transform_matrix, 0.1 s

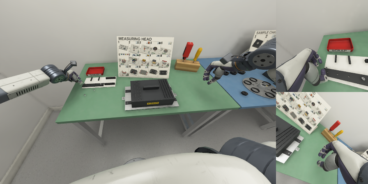R 394 -456 187, 0 1 -100, 98 -20 0, 14, tips 15 33 125, 24 61 125, 7 62 125, -10 40 66, -21 39 59. L 712 276 52, 18 -31 -93, -92 -40 -5, 11, tips 17 -27 106, 18 -63 107, 6 -44 74, -10 -40 66, -21 -39 59. Base. Head -13 49. Camera 126 -18 509, 64 -15 -76, -23 -97 0
right matrix: 0.203 0.979 0.003 0.394 0.979 -0.203 0.006 -0.456 0.006 0.002 -1.000 0.187; gripper: 0.014; thumb: 0.015 0.033 0.125; index: 0.024 0.061 0.125; middle: 0.007 0.062 0.125; ring: -0.010 0.040 0.066; little: -0.021 0.039 0.059
left matrix: 0.356 -0.916 0.185 0.712 -0.864 -0.398 -0.307 0.276 0.355 -0.050 -0.934 0.052; gripper: 0.011; thumb: 0.017 -0.027 0.106; index: 0.018 -0.063 0.107; middle: 0.006 -0.044 0.074; ring: -0.010 -0.040 0.066; little: -0.021 -0.039 0.059
base: 0.000 0.000 0.000
head: -0.228 0.856

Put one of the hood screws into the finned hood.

right matrix: 0.203 0.979 0.003 0.394 0.979 -0.203 0.005 -0.456 0.006 0.002 -1.000 0.188; middle: 0.007 0.062 0.126; ring: -0.010 0.040 0.067
left matrix: 0.454 -0.849 0.271 0.709 -0.775 -0.526 -0.351 0.279 0.440 -0.051 -0.897 0.053; gripper: 0.007; thumb: 0.017 -0.031 0.107; index: 0.018 -0.062 0.108; middle: 0.006 -0.044 0.075; ring: -0.011 -0.040 0.066; little: -0.021 -0.039 0.060
